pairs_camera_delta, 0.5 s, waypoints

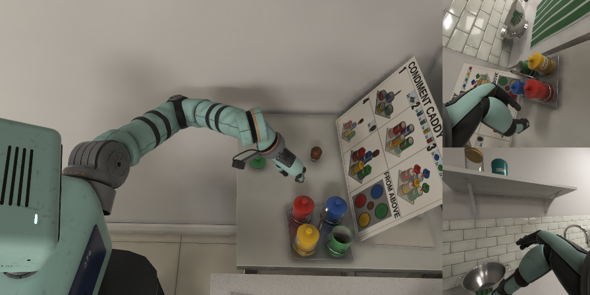R 80 354 390, 75 -3 66, 64 28 -72, 81, tips 13 -10 103, 18 89 104, 3 89 105. L 176 72 915, 20 38 90, -84 -40 36, 10, tips 13 -23 104, 13 -55 105, 6 -36 57. Base. Camera 874, -2 -63 -77

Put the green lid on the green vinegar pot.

R: position x=+0 y=+0 z=+0 rotation rx=-0.1 ry=+0.0 rz=+0.1 | L: position x=-70 y=-66 z=+120 rotation rx=+0.1 ry=-0.3 rz=+0.1 grip=+1 thumb thumb_x=+0 thumb_y=+0 thumb_z=+0 index index_x=+0 index_y=-1 index_z=+0 middle middle_x=-1 middle_y=+0 middle_z=+5 | base forward=+0 left=+0 turn_left=+0.0
